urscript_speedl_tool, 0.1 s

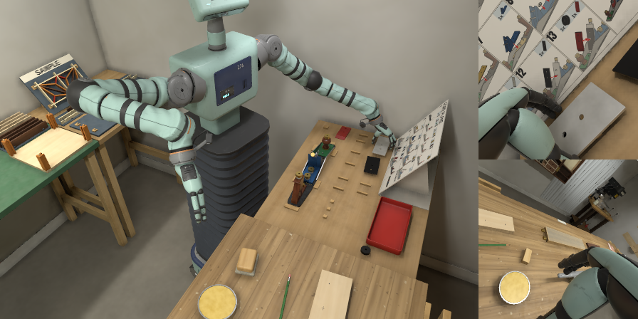R -134 661 634, 0 100 0, 28 0 -96, 81, tips 13 -10 103, 18 89 104, 3 90 105. L 632 1061 1371, 1 100 0, -87 1 49, 68, tips 13 1 104, 20 -79 106, 5 -80 106. Base. Camera 1081, -3 63 77, 100 5 0

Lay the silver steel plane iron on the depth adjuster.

speedl(in_tool([0.000, 0.000, 0.000, 0.00, 0.00, 0.00]), a=5) # right
rq_move(0) # right
set_thumb([0.000, 0.000, 0.000]) # right
set_index([0.000, 0.000, 0.000]) # right
set_middle([0.000, 0.000, 0.000]) # right
speedl(in_tool([-0.002, 0.001, 0.007, 0.00, 0.00, 0.00]), a=5) # left
rq_move(40) # left
set_thumb([0.000, 0.000, 0.000]) # left
set_index([0.000, 0.000, 0.000]) # left
set_middle([0.000, 0.000, 0.000]) # left
set_base([0.000, 0.000, 0.00])
